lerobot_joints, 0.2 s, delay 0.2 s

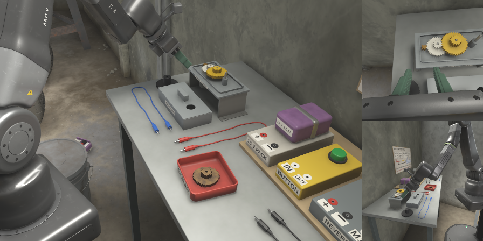R joints -21 41 101 -76 24 -72, 644 109 110, 59 -20 -78, -32 -95 0, 44. Torso joints 464. Base. Camera -48 -582 593, 57 57 -59, 71 -70 1
{"j1.pos": -20.8, "j2.pos": 41.0, "j3.pos": 101.1, "j4.pos": -76.1, "j5.pos": 24.4, "j6.pos": -72.4, "grip.pos": 40, "t1.pos": 463.5, "forward.pos": 0.0, "left.pos": 0.0, "turn_left.pos": 0.0}

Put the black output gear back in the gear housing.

{"j1.pos": -25.9, "j2.pos": 45.5, "j3.pos": 105.1, "j4.pos": -101.0, "j5.pos": 29.8, "j6.pos": -43.1, "grip.pos": 40, "t1.pos": 463.5, "forward.pos": 0.0, "left.pos": 0.0, "turn_left.pos": 0.0}
